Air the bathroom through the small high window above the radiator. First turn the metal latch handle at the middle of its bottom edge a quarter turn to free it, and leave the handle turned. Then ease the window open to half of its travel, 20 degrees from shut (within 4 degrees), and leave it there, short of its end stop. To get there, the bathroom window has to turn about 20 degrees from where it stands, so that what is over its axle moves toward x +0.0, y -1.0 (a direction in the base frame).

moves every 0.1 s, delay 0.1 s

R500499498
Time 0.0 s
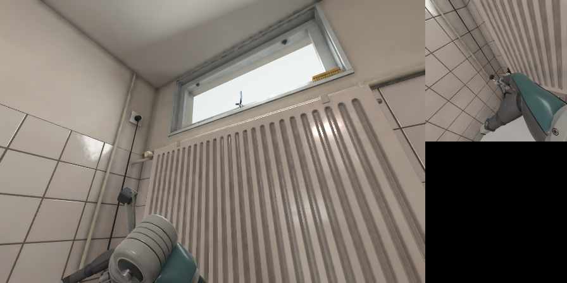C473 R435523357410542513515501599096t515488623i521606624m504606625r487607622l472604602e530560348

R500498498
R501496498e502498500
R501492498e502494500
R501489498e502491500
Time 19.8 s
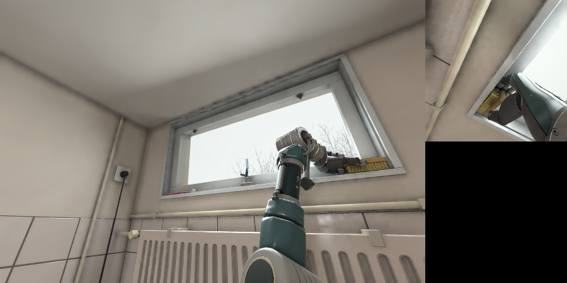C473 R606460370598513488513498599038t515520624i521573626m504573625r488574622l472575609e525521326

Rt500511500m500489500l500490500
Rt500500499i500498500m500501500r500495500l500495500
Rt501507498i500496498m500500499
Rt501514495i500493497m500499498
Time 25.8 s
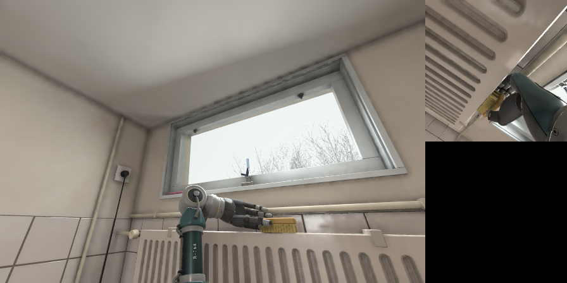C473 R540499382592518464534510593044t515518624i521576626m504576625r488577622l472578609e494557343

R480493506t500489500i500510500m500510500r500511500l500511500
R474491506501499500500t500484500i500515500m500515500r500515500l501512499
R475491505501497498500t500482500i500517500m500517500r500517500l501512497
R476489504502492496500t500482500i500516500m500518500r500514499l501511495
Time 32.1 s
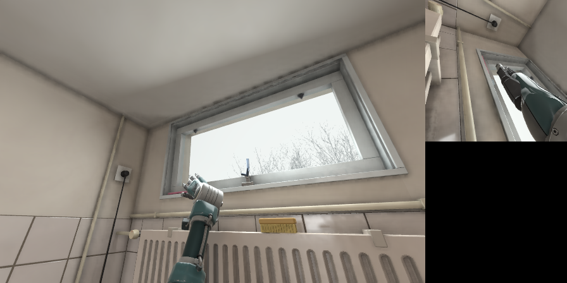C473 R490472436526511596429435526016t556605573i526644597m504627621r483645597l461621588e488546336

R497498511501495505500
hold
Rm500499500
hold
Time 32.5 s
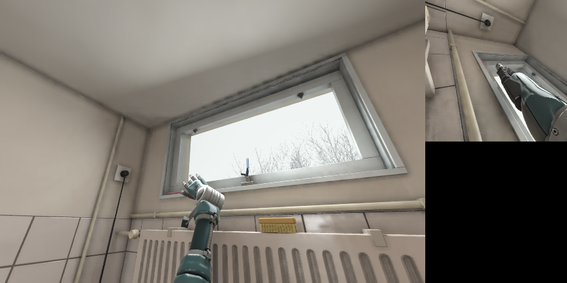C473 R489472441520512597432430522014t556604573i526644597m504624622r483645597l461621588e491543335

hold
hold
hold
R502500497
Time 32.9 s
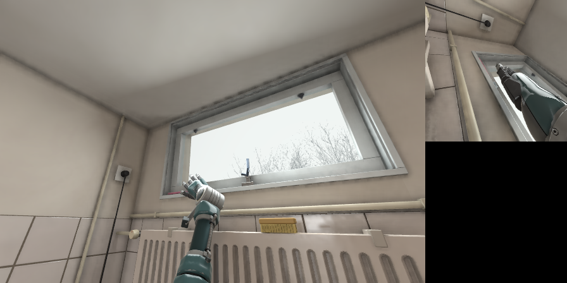C473 R489472441520511597432430522014t556604573i526644597m504623622r483645597l461621588e491543336

hold
hold
hold
R503499503
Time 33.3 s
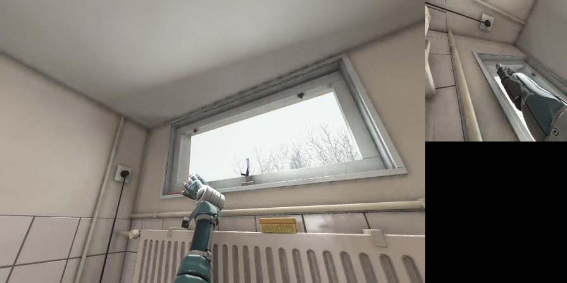C473 R489472441520511597432430522014t556604573i526644597m504623622r483645597l460621588e491544336

R506500508
R508501510
R506502509501500500500
R503502506
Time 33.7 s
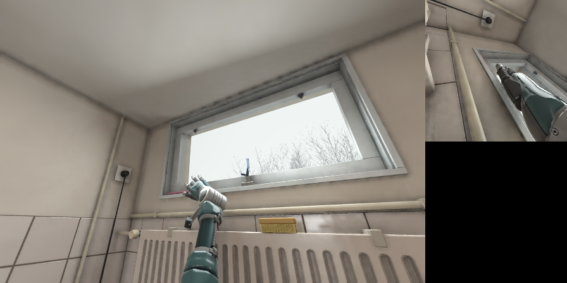C473 R491472445520511597432430522014t556605573i526644597m504623622r483645597l460621588e495541336

R500501501
R498502499
R499502498
R500503498
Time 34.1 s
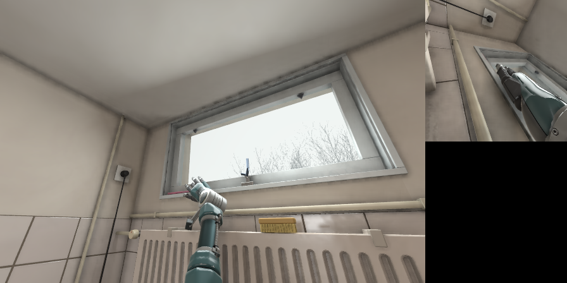C473 R491473448520511597432430522014t556604573i526644597m504623622r483645597l460621588e498540336

R501503498
hold
Rm501498501
R500500497m502497501
Rm503496502
Rm504495502
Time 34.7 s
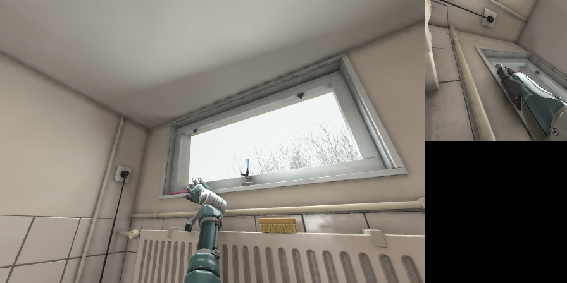C473 R490474448520511597432430521014t556604573i526644597m504624622r483645597l460622587e497541337

R501501497m504494502
R501502497m504494502
R501502497
R502502496m503493503
R504502495
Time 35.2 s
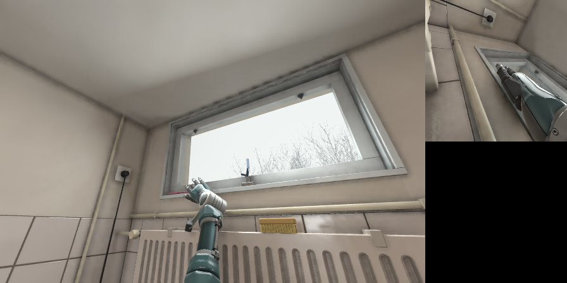C473 R491474448520510597432429521015t556604573i526644597m504624621r483645597l460622587e497542337

R506502494
R509501493m503494503
R511501492
R514501490
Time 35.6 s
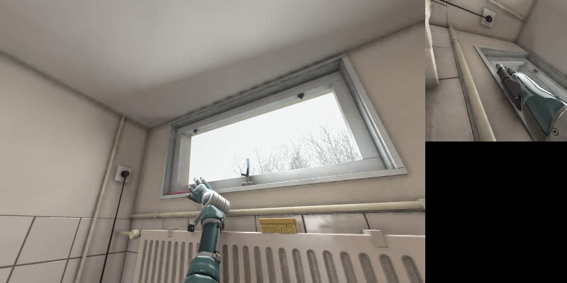C473 R494474446520510597432430521015t556604573i526644597m505625622r483645597l460622587e496543338

R516501489e498504501
R518501487m503493502
R519501486
R521501486
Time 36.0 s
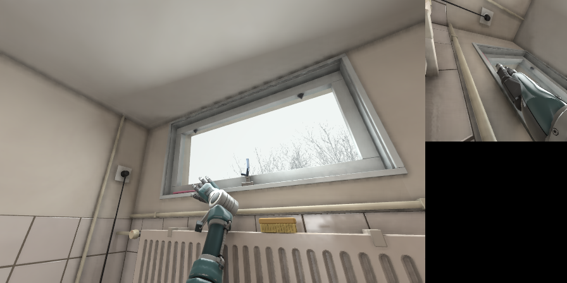C473 R500474442520510598432429521015t556604573i526644597m505625621r483645597l460622587e494545338

R522501486
R522501486
R521501486
R519501487
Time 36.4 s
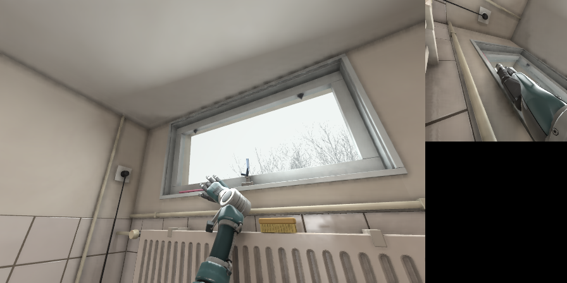C473 R510474436520510598432430521015t556605573i526644597m505625621r483645597l460622587e495548340

R517501488
R515501490
R512501492
R510500493
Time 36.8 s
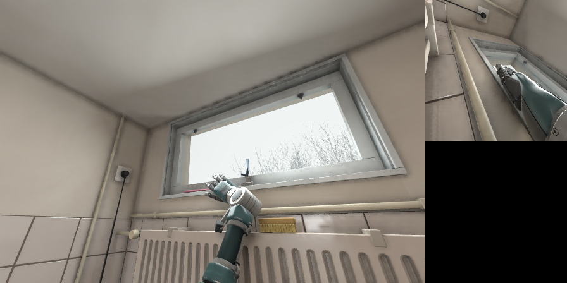C473 R515474433520510597432430521015t556604573i526644597m505625621r483645597l460622587e495548340

R507501494
R506501495
R504501496
Rm502494503
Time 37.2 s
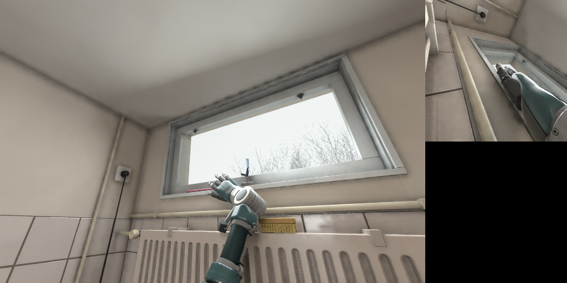C473 R518474431520510597432430521015t556605573i526644597m505625621r483645597l460622587e496548340

hold
R501501498
hold
R501500498
R501498498
R501495498
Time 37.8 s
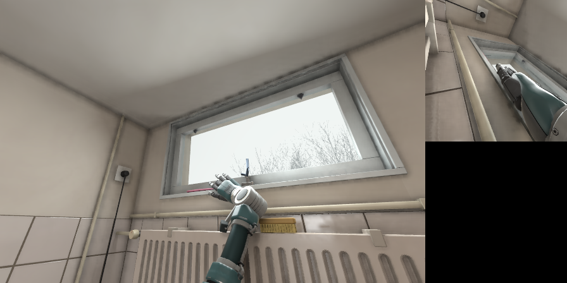C473 R518474431520510597432430521015t556605573i526644597m505624622r483645597l460622587e496548340

R501493498
R501492497
R500494493
R498494489
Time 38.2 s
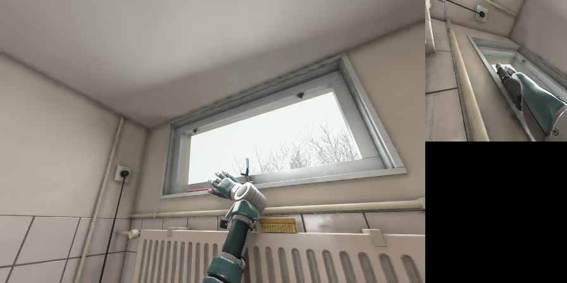C473 R518472431520511597432430522012t556605573i526644597m506619624r483645597l460622587e497546339

R492494484500501498500e492499496
R487494482500502495500e489500496
R484491488500505490500
R485489496500508486500
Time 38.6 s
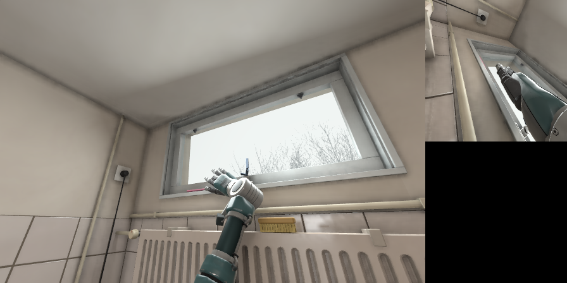C473 R514469426523509597429434523012t556605573i526644597m507619624r483645597l460622587e494545338

R487489499500509485500
R488488499500509484500
R487487499500508484500
R486487498501508484500
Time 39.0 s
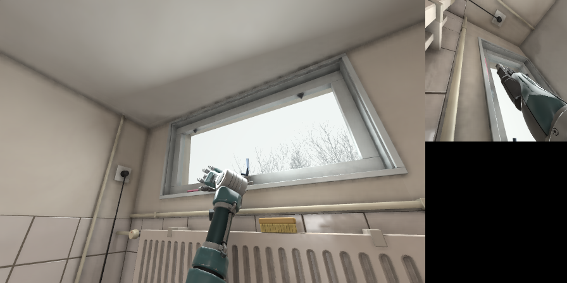C473 R508464426538502592418454535012t556605573i526644597m507619624r483645597l460622587e494541336

R486488498501509484500
R487488499500509484500
R487488499500508484500
R488488498500508485500
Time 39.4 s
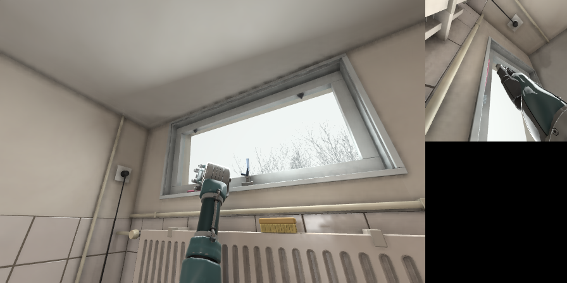C473 R503459427548493587415472545012t556605573i526644597m507619624r483645597l460622587e495537334

R493492497500505490500
R498497497
hold
hold
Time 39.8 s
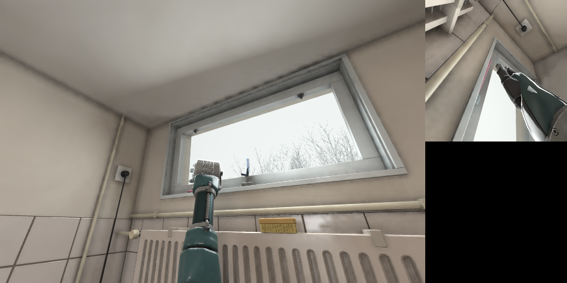C473 R500456427552487584415482550012t556605573i526644597m507619624r483645597l460622587e497533331

hold
hold
R499499496
R499499496
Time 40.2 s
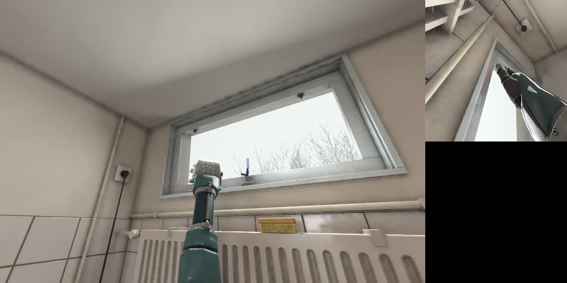C473 R500456427552487584415482550012t556605573i526644597m507619624r483645597l460622587e496533331

hold
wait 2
Rt503498501i500498502
Rt519481512i498490510m500498500r500498502
Rt521451531i497479518m499493501r502489511l502498503
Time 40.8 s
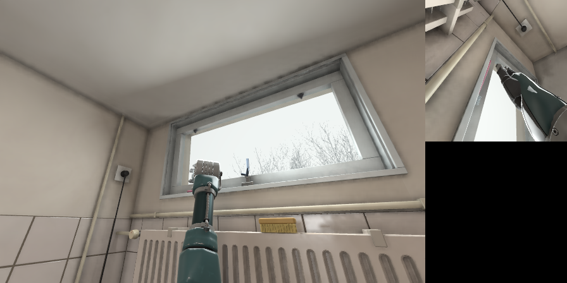C473 R500456427552487584415482549012t558604573i526642598m507619624r483645597l460622587e496533331

Rt499423546i495470522m498490501r503478518l505492508
Rt456408541i496472518m498490502r504469520l509487512
Rt444431524m498493501r503480512l509486512
Rt453456505r502483507l506491507
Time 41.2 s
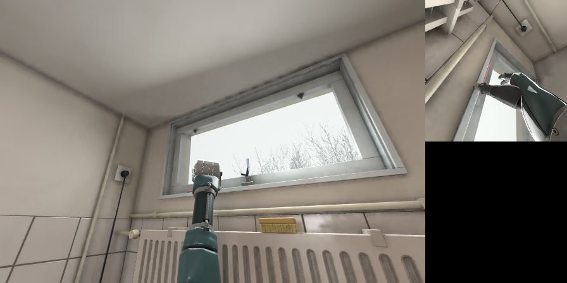C473 R500456427552487584415482550065t564533619i522615620m505610625r485624615l465615594e496533331

Rt478480497l503495504
Rt490491497l501498501
R501500498t496506500i500495501m500495500r500492501l501495503
R502500499501500501500t498513501i500489501m500489500r500488500l501492504
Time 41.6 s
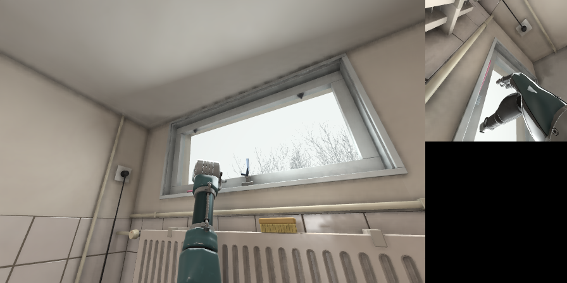C473 R500456427552487584415482550096t516488623i521604625m504606626r487607622l471604602e496533331

R503500501501500502500t499514501i500489500m500489500r500488500l501492504
R503500502501500502500m500489500r500489500
R504500501501499502500t500505500i500493499m500488500r500488500l501495502
R504500500501499502500t500501499i500489500m500488500r500488500l500491503
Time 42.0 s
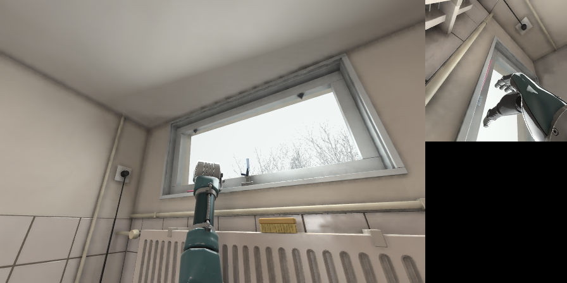C473 R501456429552487584415480549076t515502626i521592626m504594625r487594622l472596606e497533331

R503500500t500501498i500488500m500488500r500488500l500487503
R503500501501500502500t500506499i500488500m500488500r500488500l500484502
R503500501t500510500i500495500m500495500r500495500l500488500
R504500501500500502500t500511500i500495500m500494500r500495500l500496500
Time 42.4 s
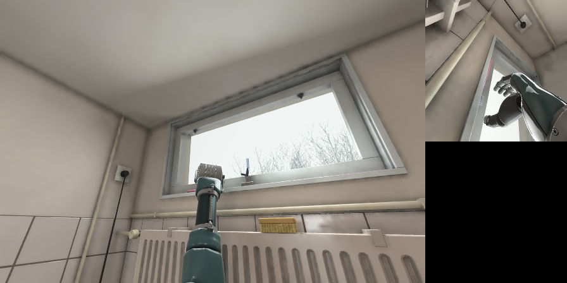C473 R502457430552488585416477548058t515506625i521579625m504579626r487579622l472582610e498533332

R504500501500500502500t500506500i500499500m500499500l500498500
R504500501501500502500i500496500m500496500
R503500501t500501500i500498500m500499500
R503501501501499502500t500501500i500499500
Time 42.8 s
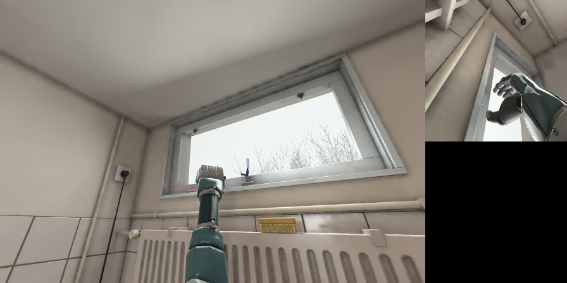C473 R503457432552489585416474548044t515516624i521575625m504575626r487574622l472577609e500532331

R504500501t500508499i500497499m500498499
R504500501501500502500t500503500i501500500m500500499
R504500500t500504500i500498500m500499500
R503501500501500502500t500500501i500501500m500501500
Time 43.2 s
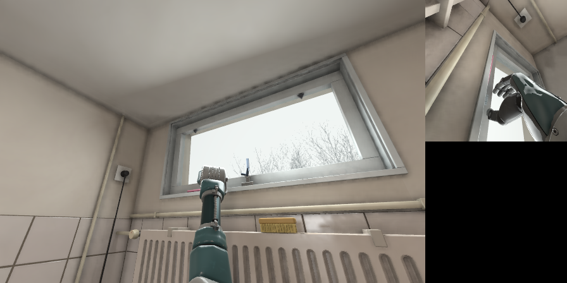C473 R505457434552490585417471548037t515520624i521572625m504573625r487574622l472576609e501531331

R502502500i500501500
R502505499
R502507498
R502508499t500500499
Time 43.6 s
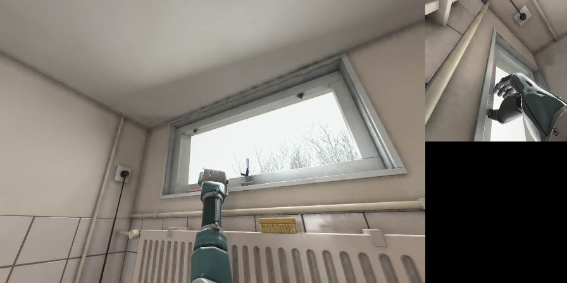C473 R505459435552490585417470547038t515520625i521573625m504573625r487574622l472576609e501534333

R502506499
hold
hold
hold
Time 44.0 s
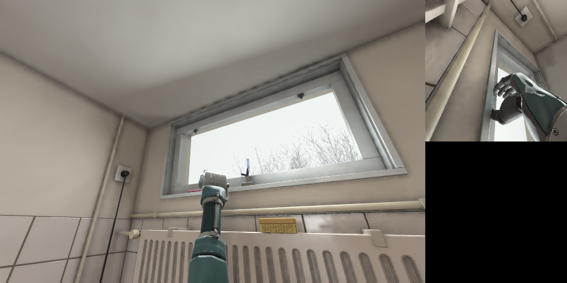C473 R506461436552490585417470547036t513522624i521573625m504573625r487574622l472576609e500536334

Rt502504500i500495500m500495500r500494500l500495500
Rt502509500i500489500m500490500r500488500l500490500
R501501497t502510501i500488500m500489501r500488500l500489500
Rt502501501i500494500m500496501r500496500l500495500
Rt502501499i500500499m500504500
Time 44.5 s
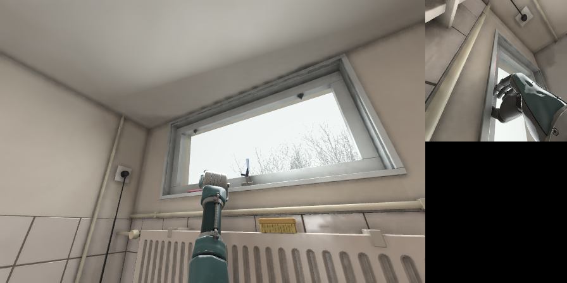C473 R506460436552490585417470547024t513527624i521567626m504565625r487564622l472567610e500536335

Rt502505498i500498498m500504499
Rm500503499
R500501498t502509498i500494499m500496499r500497500l501497500
Rr500496500l501496500
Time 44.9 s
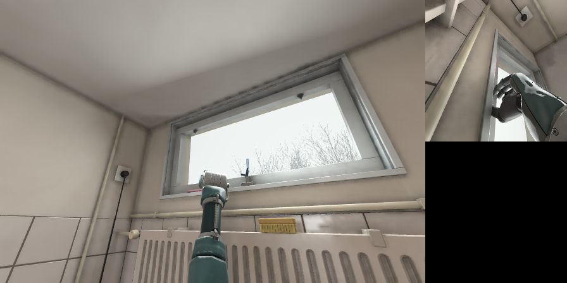C473 R506461436552490585417469547025t514528624i521568625m504567625r487565622l472566610e500536335

Rt502507499i500493499m500497500
hold
hold
Rm500499500r500499500
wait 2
R500498496501500503500
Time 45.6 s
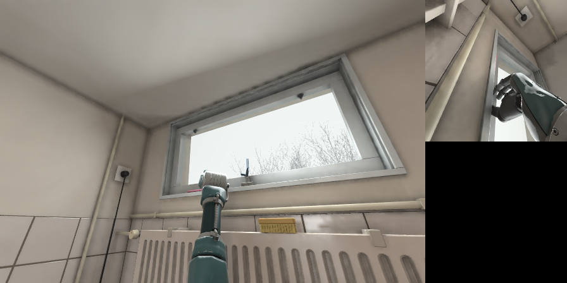C473 R506461436552490585417469547021t514529624i521567626m504563625r487560622l473562610e500536335

R499495492503500505500t502508499i500492499r500499500l500499500
R497493482503500504500t502506499i500493499
R495493472t502503499i500495499
R494495463501500501500m500501500
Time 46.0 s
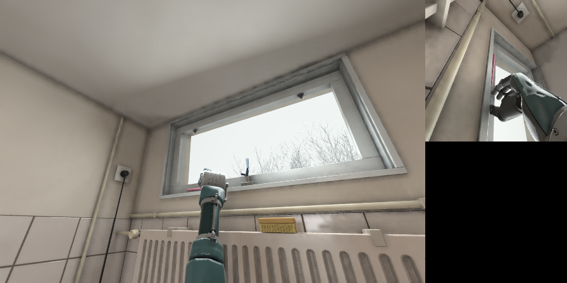C473 R505459431553490584419464546021t514529624i521567626m504563625r487559622l473562610e495539335

R494500457e478518502
R494509456t501506499e476524503
R494517458t501507499i499495499m500499500
R492530467t501508499i499494499
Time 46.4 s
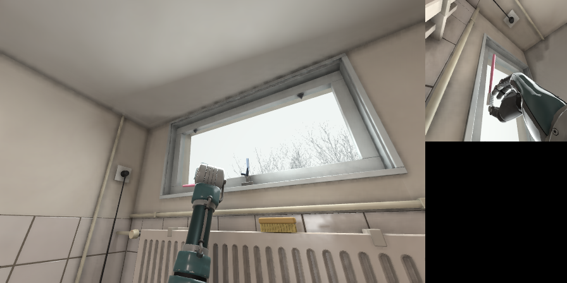C473 R503460417552490585419463546022t514528624i521566626m504564625r487559622l473561610e488546336

R492541476t501508498
R497546483499501500500i500493498
R503545486498502499500t502508498i500491498m500498500r500499500l500499500
R511544488498503498500e498542506
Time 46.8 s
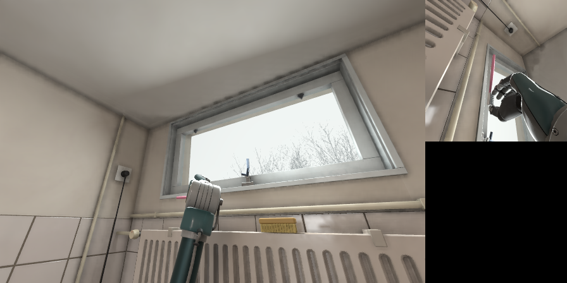C473 R500476406552489585419464546020t514530624i521567626m504563625r487559622l473561610e481565339

R514541491498504498500
R510534494498503499500
R505526497
R501514498
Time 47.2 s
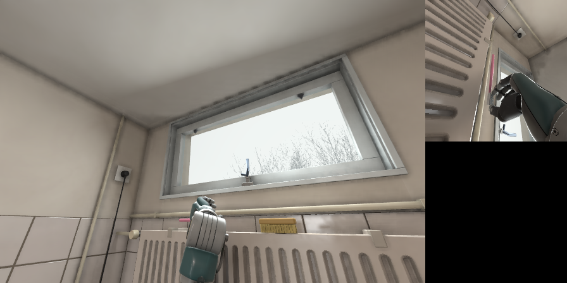C473 R504495402556490583420467550019t514529624i521566626m504561625r487558622l473560610e481584341

Rt502506499i499493498m500501500
R501499497t502504499i499494498
hold
Rm500501500
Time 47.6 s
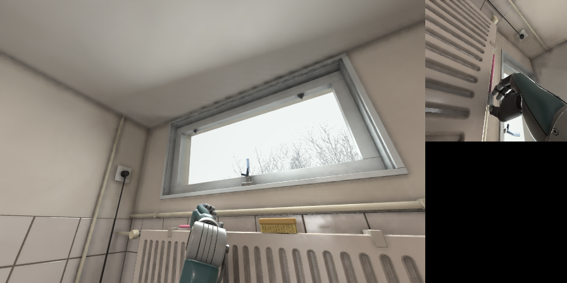C473 R504497403556490582420467550020t514529624i521566626m504561625r487558622l473560610e481585341

Ri500495499
hold
R501499498
hold
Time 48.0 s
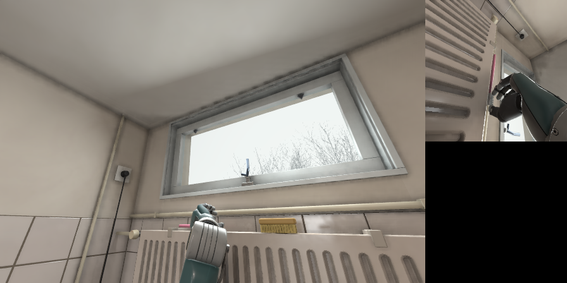C473 R504497403556490582420467550021t514528624i521566626m504562625r487558622l473560610e481585341

hold
hold
R501502498
R501505497
R500505497
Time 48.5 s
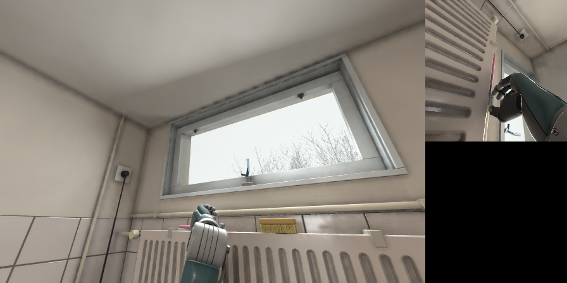C473 R504498403556490582420467550021t514528624i521566626m504562625r487558622l473560610e481585341

R499503498
hold
hold
Rt501504499i500496499
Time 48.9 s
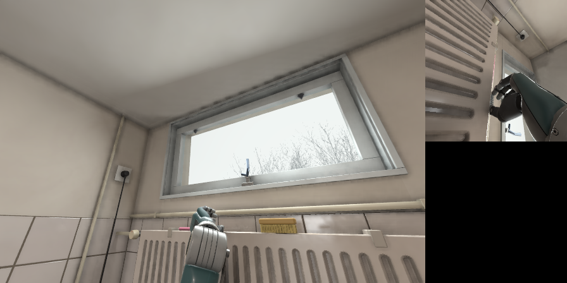C473 R504499403556490582420467550021t514528624i521566626m504562625r487558622l473560610e481587341

Rt500501500i500499500
Rt500499500i500501500r500501500l500501500
Rt500499500i500501500m500502500r500502500l500502500
Rt500498500i500502500m500503500r500503500l500503500
Rt500497500i500503500m500504500r500503500l500503500
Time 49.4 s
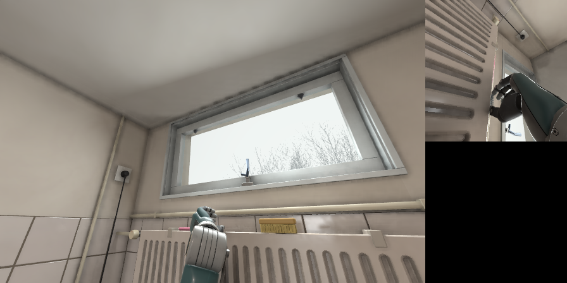C473 R504499403556490582420467550023t514527624i521568626m504563625r487559622l473561610e481587341

Rt501494500i500506500m500507500r500507500l500507500
Rt501496500i500505499r500510500l501510500
Rt501497500i500503499r500510500l500509500
Ri500500499m500502501l500506500
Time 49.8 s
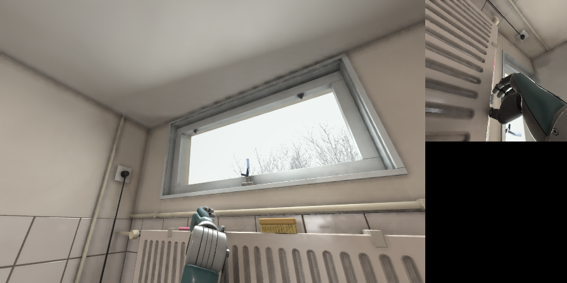C473 R504500403556490582420467550033t514523624i521573626m504569625r487566622l473568610e481587341

Rt502498500i500499500
hold
Rt502498501
Rt502498501
hold
R501499498
R501493497t502498500
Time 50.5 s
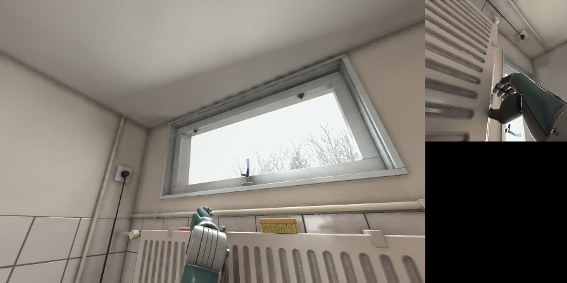C473 R504499403556490582420467550035t514522625i521572625m504572626r487572622l473574610e481587341

R500485495
R501473492t501500500
R502464490t499501500e500466499
R505458489501500498500e501460497
